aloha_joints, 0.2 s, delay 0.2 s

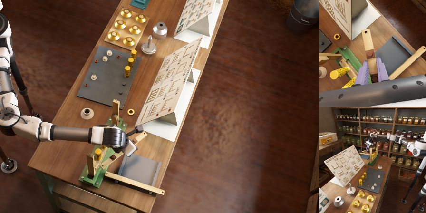R joints 58 92 -87 73 -72 76 -48, 862 -144 953, 20 36 -91, 88 -48 1, 19. Torso joints 640. Base. Camera 1015 -739 2404, -6 49 -87, 94 32 12
[1.008, 1.606, -1.520, 1.277, -1.250, 1.334, -0.829, 0.17, 0.640, 0.000, 0.000, 0.000]

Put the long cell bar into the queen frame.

[1.028, 1.624, -1.459, 1.326, -1.163, 1.511, -1.117, 0.09, 0.639, 0.000, 0.000, 0.000]
